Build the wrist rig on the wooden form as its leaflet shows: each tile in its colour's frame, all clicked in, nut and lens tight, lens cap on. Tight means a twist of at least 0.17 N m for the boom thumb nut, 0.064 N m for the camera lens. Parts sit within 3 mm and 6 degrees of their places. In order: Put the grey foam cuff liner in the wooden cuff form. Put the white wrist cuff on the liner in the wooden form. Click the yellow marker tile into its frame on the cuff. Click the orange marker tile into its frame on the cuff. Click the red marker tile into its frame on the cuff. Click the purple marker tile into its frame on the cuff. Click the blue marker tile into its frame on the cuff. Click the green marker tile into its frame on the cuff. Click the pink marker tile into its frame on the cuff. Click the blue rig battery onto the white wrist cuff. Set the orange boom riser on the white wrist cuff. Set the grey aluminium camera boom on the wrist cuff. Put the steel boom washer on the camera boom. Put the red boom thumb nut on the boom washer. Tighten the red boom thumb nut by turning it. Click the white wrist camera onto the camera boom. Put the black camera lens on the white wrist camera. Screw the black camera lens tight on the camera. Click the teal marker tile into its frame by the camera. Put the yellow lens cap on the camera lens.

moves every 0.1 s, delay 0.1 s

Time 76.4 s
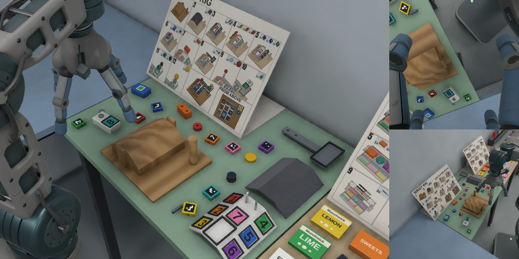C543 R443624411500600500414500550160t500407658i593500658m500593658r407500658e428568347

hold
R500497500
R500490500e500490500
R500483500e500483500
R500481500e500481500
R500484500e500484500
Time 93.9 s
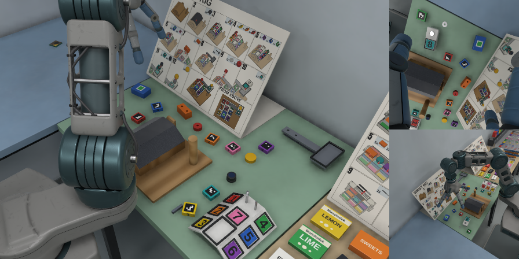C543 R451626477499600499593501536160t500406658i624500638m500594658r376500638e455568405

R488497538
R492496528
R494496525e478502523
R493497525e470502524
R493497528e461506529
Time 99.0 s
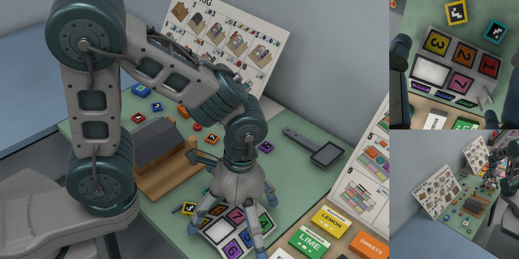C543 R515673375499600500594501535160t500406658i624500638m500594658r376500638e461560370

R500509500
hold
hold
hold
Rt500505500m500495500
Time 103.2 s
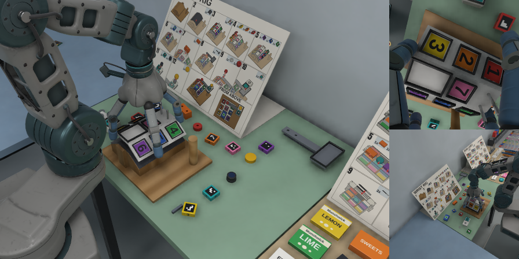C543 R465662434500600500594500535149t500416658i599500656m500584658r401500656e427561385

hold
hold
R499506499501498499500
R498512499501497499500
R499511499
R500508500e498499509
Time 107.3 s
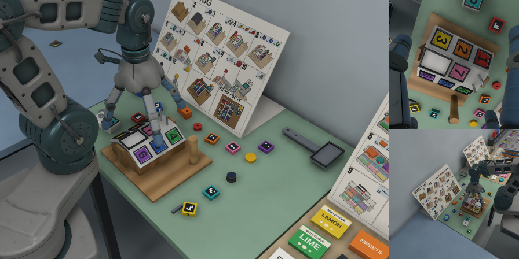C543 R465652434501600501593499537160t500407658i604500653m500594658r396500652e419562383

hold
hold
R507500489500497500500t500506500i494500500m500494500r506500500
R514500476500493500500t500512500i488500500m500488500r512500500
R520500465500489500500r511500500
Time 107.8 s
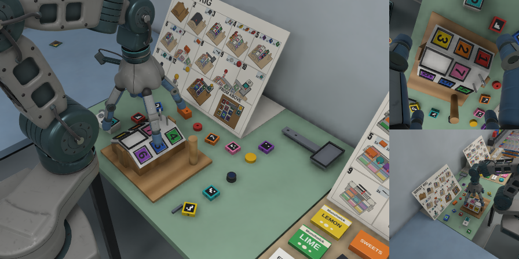C543 R466652432501600501592499539160t500408658i592500658m500592658r408500658e419562382

R524500459499487500500t500510499i489500499m500490499r511500499
R526500457499487500500t500510499i489500499m500490499r511500499
R526500456499486500500t500511500i489500500m500489500r511500500
R525501456499486501500t500512500i488500500m500489500r512500500
R525502457499486500500t500512500i487500500m500488500r513500500e507502496
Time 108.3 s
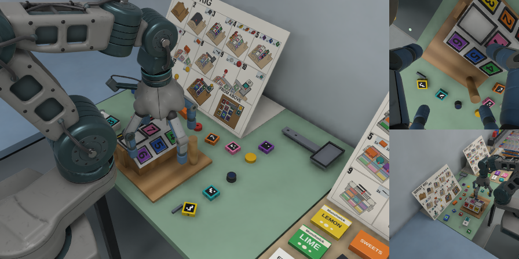C543 R478652411500600501580499559129t500427657i574500657m500575658r426500657e419565374

R523507462499487500500t500511500i488500500m500489500r512500500e505497516
R519511468499488500500t500512500i488500500m500489500r512500500e507493528
R515517474498488500500t500512500i488500500m500488500r512500500e514491530
R512527480498489499500t500512500i488500500m500488500r512500500e521489531
R507535487499489499500t500512500i488500500m500488500r512500500e527489527
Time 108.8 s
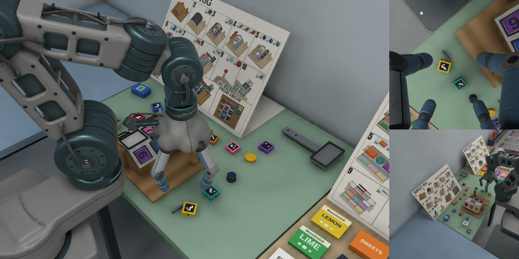C543 R489657391499600501563500577094t500445658i557500657m500559658r443500658e424563382

R503533493499492499500t500512500i488500500m500488500r512500500e527493517
R502526495499496499500t500512500i488500500m500488500r512500500e522497509
R501515498t500513500i488500500m500487500r512500500e512499505
Rt500506500i488500500m500487500r512500500
Rt500506500i495500500m500489500r505500500
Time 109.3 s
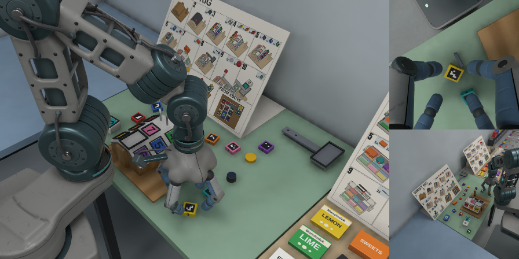C543 R491672387499600500554500584058t500464658i539500658m500541658r461500658e437560390

R500500500i495500500m500494500r505500500
R500501500500499500500t500504499i495500499m500496499r505500499
R499508500t500501500i497500500m500498500r503500500
R499515499m500499500
R500516499
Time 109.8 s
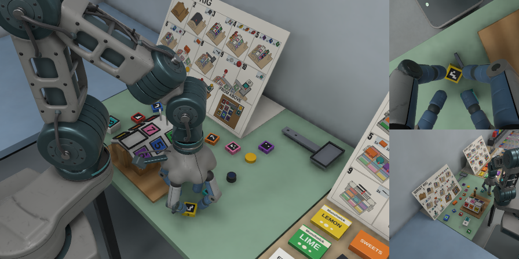C543 R491672387500600500553500585041t500471657i531500657m500531658r469500657e438560390

R500514500
R499508500
R500503500
R500500500
hold
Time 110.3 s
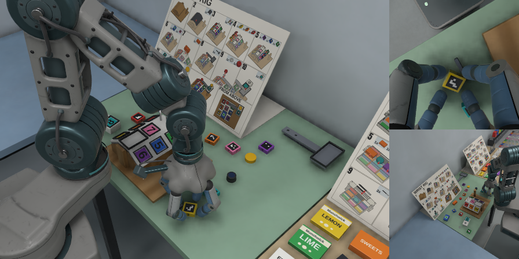C543 R491679387500600500553500585041t500470658i530500658m500530658r470500658e443560390

Rt500505500i495500500m500495500r505500500
Rt500513500i488500500m500488500r512500500
Rt500513500i488500500m500487500r512500500
Ri488500500m500488500r512500500
Rt500500498i495500497m500497497r502500498
Rt500502496i492500494m500494494r504500495
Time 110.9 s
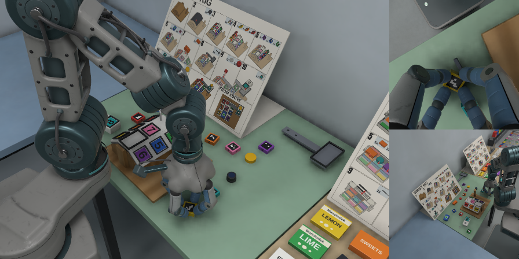C543 R491679387500600500553500585023t500480659i524500660m500522659r479500659e443560390

Rm500495495
Rm500495497r504500497
Rt500502499i490500495m500496498r503500498
Rt500502499i489500495m500495498r504500499
Rt500503499i488500495m500495498r505500498
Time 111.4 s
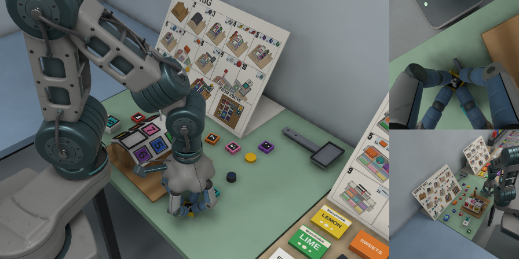C543 R491679387500600500553500585017t500482655i524500657m500517655r483500654e443560390

hold
R501499499
Re498501504
R502498499t500501500i490500496r502500499
R500496500i498500499m500499500r499500501
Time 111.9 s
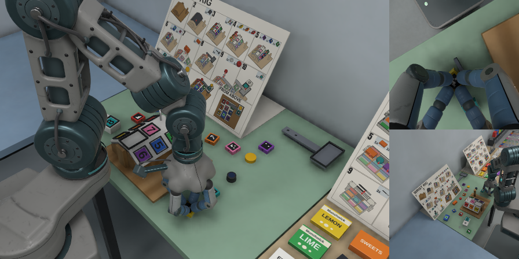C543 R491679387500600500553500585012t500484655i516500654m500515654r486500653e443560391

R500486500500502500500t500499501i502500501m500502501r498500502
R499474501500505500500t500498503i505500504m500505504r495500504e476499508
R495461506500515500500t500500503i503500504m500503504r497500504e464499512
R489454511500526499500t500501502i501500503r499500503
R483460518498532498500t500503500i497500501m500498501r502500501
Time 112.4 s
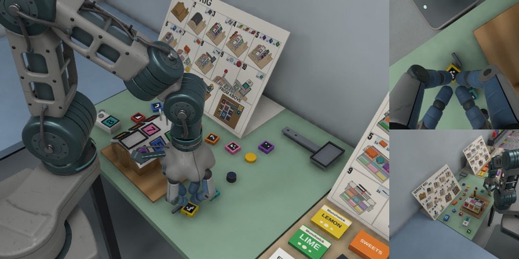C543 R490668388500600500562500579015t500483657i517500656m500517656r483500656e432560394

R487480514498522498500t500502499i498500499m500498499r502500499
R494495507t500505498i494500497m500493497r507500497
Rt500501499i499500499m500499499r502500499
Rt500503499i495500498m500495498r505500498
Rt500505498i492500497m500493497r508500497
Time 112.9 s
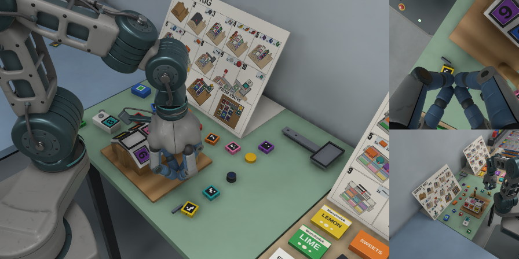C543 R486657393503600498583499556007t500487656i513500656m500513656r487500656e419560396

R501503498500497500500t500504498r507500497
R506509494500490501500t500497500i501500499m500502499r498500499
R510517491501482502500t500487501i512500501m500512501r488500501
R513524488501475502500t500484502i517500502m500517502r483500502
R512527487501475501500
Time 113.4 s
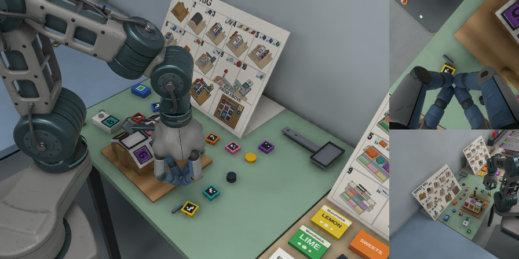C543 R488661391501600499573500568011t500484656i514500655m500514655r486500655e424560396

R508524491501483501500
R504516496500492500500t500498500
R501507499
hold
R500500500500500500500
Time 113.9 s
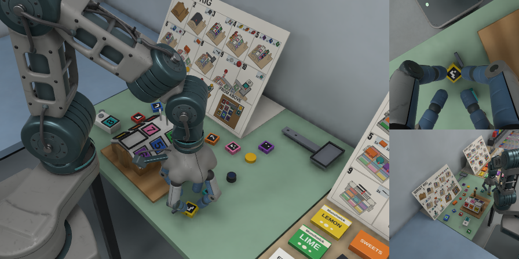C543 R491672387500600500553500585038t500472658i528500657m500528657r472500657e436560394

hold
R500500500
R499503500
R499510499e505503502
R500516499e509505502
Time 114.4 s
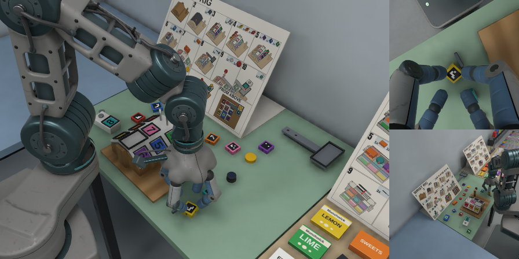C543 R491672387500600500553500585038t500472657i528500657m500529657r472500657e437560394

R499516499
R500512499
hold
hold
hold
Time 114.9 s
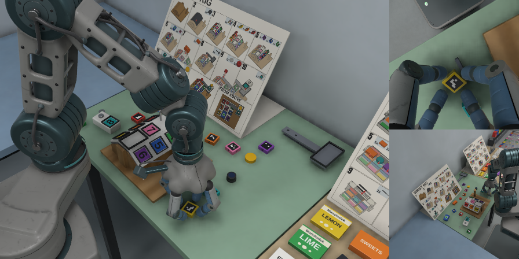C543 R491679387500600500553500585038t500472657i528500657m500529657r472500657e441562394

hold
Rt500510500i491500500m500491500r510500500
Rt500512500i488500500m500488500r512500500
Rt500512500i488500500m500488500r512500500
Rt500502499i497500499m500497499r504500499
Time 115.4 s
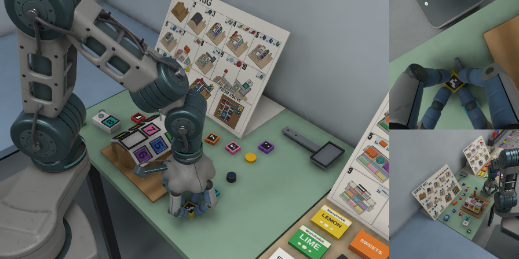C543 R491679387500600500553500585021t500481658i520500658m500521658r480500658e441562394

Rt500503497i495500496m500494496r506500496
Rt500508497i490500495m500489495r511500495
R500501500t500508498i489500496m500489496r511500496
Rt500506498i491500497m500491497r509500497
Rt500507496i490500495m500490495r510500495
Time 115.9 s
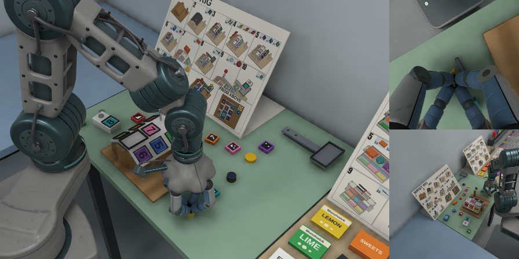C543 R491678387500600500553500585011t500486657i515500656m500515656r485500657e441562394

Rt500507497
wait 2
R500500500
hold
R501499500
R500493500
R499481501500502500500
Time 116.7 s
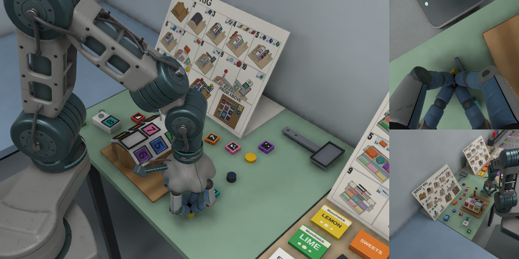C543 R491678387500600500553500585011t500486657i515500656m500515656r485500656e441562394

R497469503500509500500
R494458507500520500500
R488455514499530499500
R477463525498536496500
R468475535496538494500
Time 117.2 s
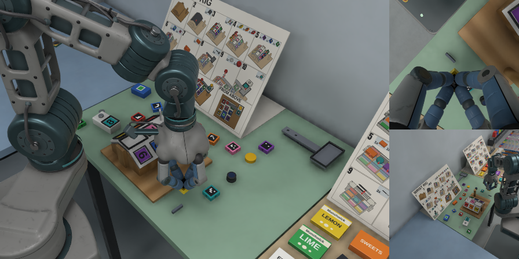C543 R487659391502600498578499562011t500486657i515500656m500515656r485500656e425560396

R463487540495537493500
R462496542496535491500
R462499542496533490500
R462500542497532489500
R462501542498532488500
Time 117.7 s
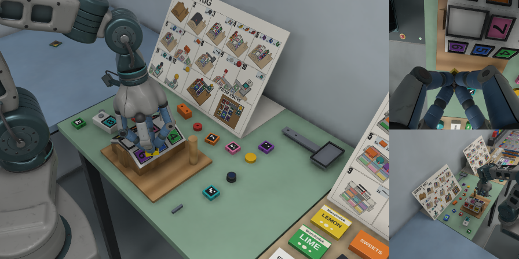C543 R470654410512598487599489508011t500486657i515500656m500515656r485500656e402560394

R462501542499532487500
R462501542499532486500
R464503541499531484500
R467508538498529480500
R474514529496524480500
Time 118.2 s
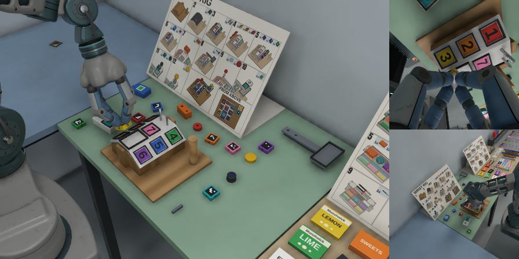C543 R448655435527591470576461449011t500486657i515500656m500515656r485500656e399561402

R487520513495515484500
R499519500496507490500
R503510496
R501503498500500499500
hold
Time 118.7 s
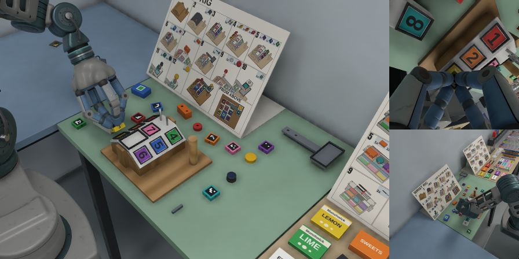C543 R444662439538582458555443439011t500486657i515500656m500515656r485500656e396567419

R501500500500500500500
R501499500
hold
R501501499
R503506497500501501500
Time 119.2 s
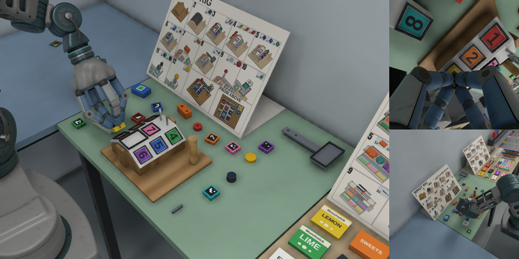C543 R444662439538582458555443439011t500486657i515500656m500515656r485500656e396567419

R505509495
R505508495
R503506496500500501500
R502505497
R503504497
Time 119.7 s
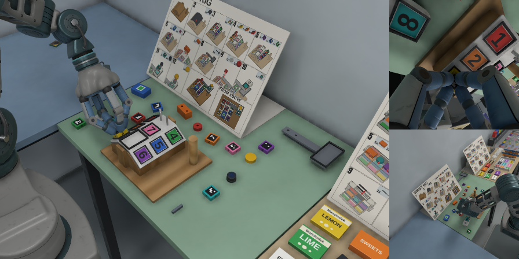C543 R446665437537583457555444438011t500486657i515500656m500515656r485500656e398568420

R503504498
hold
hold
R501502499499500500500t500506497i491500496m500491496r509500496
R501500500t500499498i498500498m500498498r502500498
R500499500t500490500i508500500m500508500r491500500
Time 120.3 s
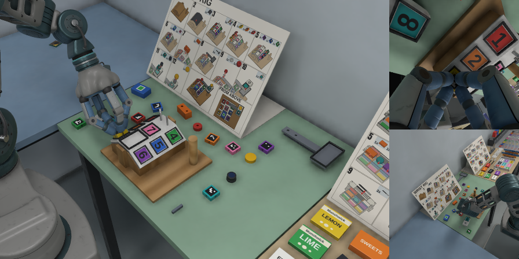C543 R446665437537582457555443439011t500486657i515500656m500516656r485500656e398568420

R500498500t500486501i513500501m500513501r487500501
R497490504501500501500i513500502m500513502r487500502
R495480507504500503500r492500501
R500473504511499511500m500503501
R510472499518498518500
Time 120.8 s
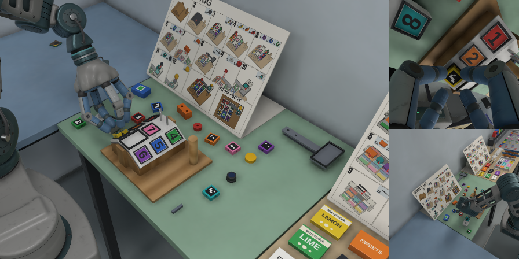C543 R445661439535584459556446437037t500472658i527500657m500528657r473500658e397566417

R527476493521497520500
R541483491520496519500
R550491492516495515500
R555496494511495511500
R556499499508496508500
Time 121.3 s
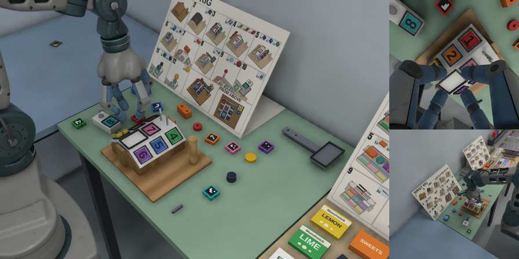C543 R459651437508599491571488431038t500471658i529500657m500529658r471500657e404560399

R556501504505496505500
R555501508503495502500e546508519
R554503511502495500500
R551510511501495500500
R549518511500495500500
